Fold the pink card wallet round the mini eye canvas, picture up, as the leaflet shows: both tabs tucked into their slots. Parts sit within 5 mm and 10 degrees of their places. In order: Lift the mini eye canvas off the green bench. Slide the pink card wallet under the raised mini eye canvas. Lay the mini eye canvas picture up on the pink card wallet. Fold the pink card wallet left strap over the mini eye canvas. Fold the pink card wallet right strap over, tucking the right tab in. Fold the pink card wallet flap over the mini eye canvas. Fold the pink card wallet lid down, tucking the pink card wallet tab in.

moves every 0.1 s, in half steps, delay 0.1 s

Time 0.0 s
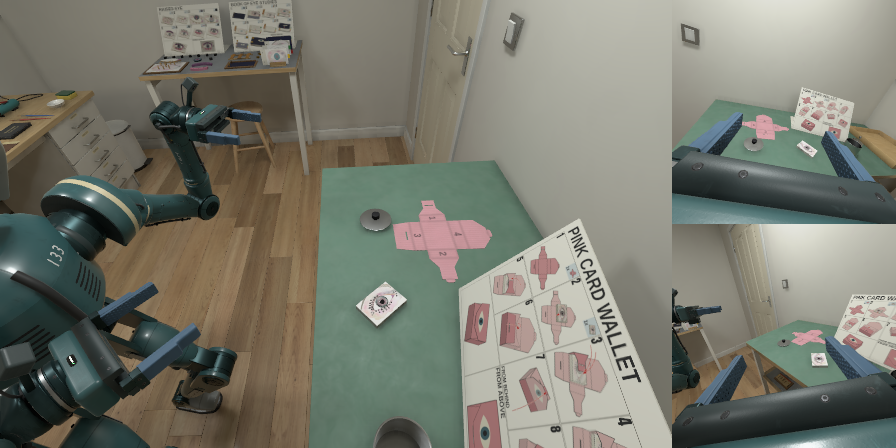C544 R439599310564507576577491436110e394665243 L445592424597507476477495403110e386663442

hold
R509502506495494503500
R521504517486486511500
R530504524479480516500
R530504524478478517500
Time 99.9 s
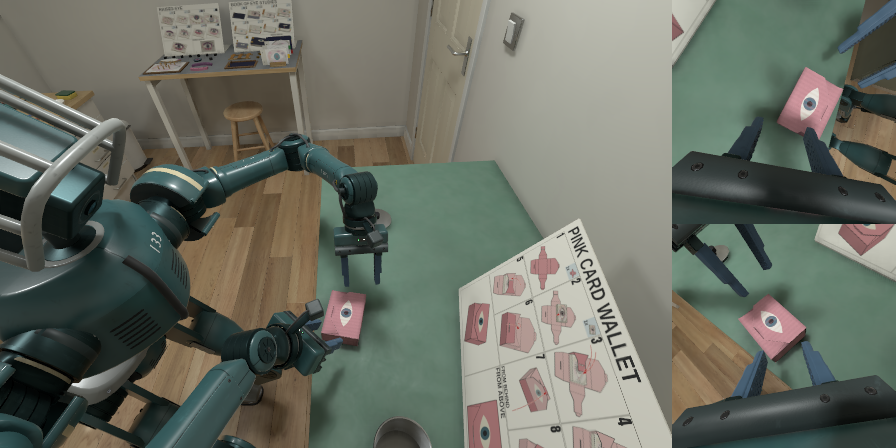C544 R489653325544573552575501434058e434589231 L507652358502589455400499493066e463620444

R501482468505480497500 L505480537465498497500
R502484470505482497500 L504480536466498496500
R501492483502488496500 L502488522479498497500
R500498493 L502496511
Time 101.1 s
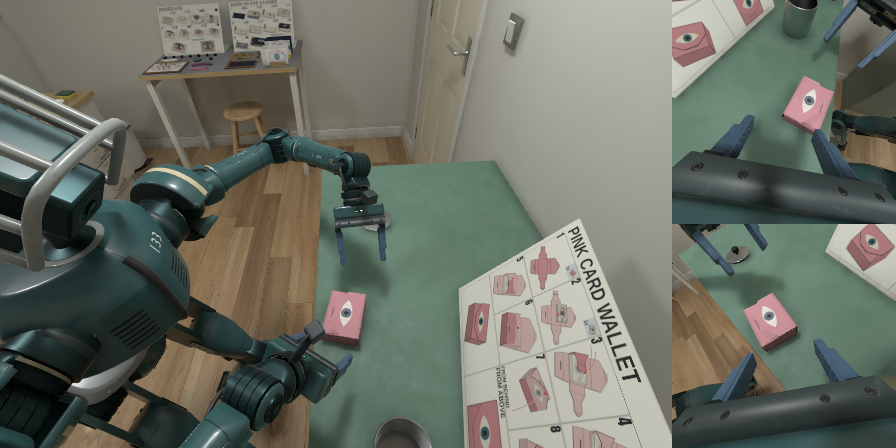C544 R490650318539570561584500446080e429593224 L508648366506575434400500492080e452622454

hold
hold
hold
hold
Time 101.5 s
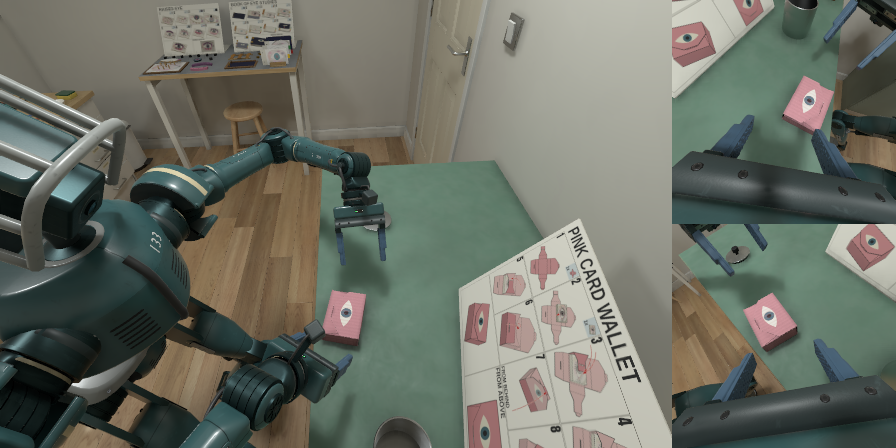C544 R490650318539570560584500446080e429593224 L508648366506575434400500492080e452622454

done
